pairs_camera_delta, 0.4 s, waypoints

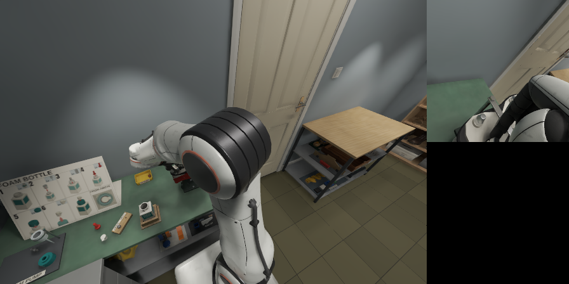R -186 143 795, 3 72 69, 52 -60 61, 0, tips 19 49 176, 23 80 178, 9 62 95, -14 57 85, -30 57 76. Base. Camera 835, 0 -76 -65

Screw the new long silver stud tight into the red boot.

position x=+0 y=+1 z=-1 rotation rx=-0.4 ry=+28.8 rz=+23.9 grip=-1 thumb thumb_x=+5 thumb_y=+20 thumb_z=-6 index index_x=+3 index_y=-19 index_z=-7 middle middle_x=+0 middle_y=+0 middle_z=-5 ring ring_x=+0 ring_y=+1 ring_z=-5 little little_x=+0 little_y=+1 little_z=-4 | base forward=+0 left=+0 turn_left=+0.0
